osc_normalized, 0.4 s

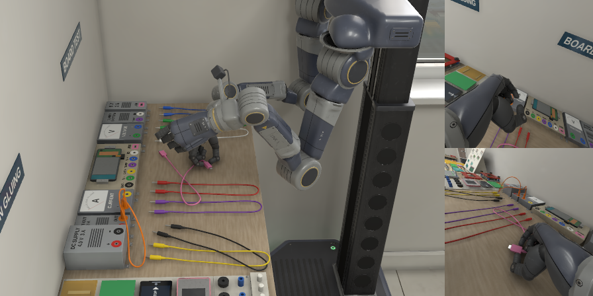R 422 101 1, -11 45 -89, 80 56 18, 10, tips 18 29 106, 18 65 108, 6 43 74, -10 40 66, -21 39 60. L 513 296 242, 50 -64 -59, -79 -62 0, 7, tips 17 -31 107, 18 -62 108, 7 -44 74, -10 -40 66, -22 -39 60. Base. Camera 422 1518 999, -3 -83 -55, -100 3 1

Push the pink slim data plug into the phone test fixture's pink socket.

[0.004, -0.004, 0.001, 0.000, 0.000, 0.000, 0.93, 0.003, 0.012, -0.005, 0.003, -0.021, -0.007, 0.000, 0.000, 0.000, 0.000, 0.000, 0.000, 0.000, 0.000, 0.000, 0.000, 0.000, 0.000, 0.000, 0.000, 0.000, 0.86, 0.000, 0.000, 0.000, 0.000, 0.000, 0.000, 0.000, 0.000, 0.000, 0.000, 0.000, 0.000, 0.000, 0.000, 0.000, 0.000, 0.000, 0.000]
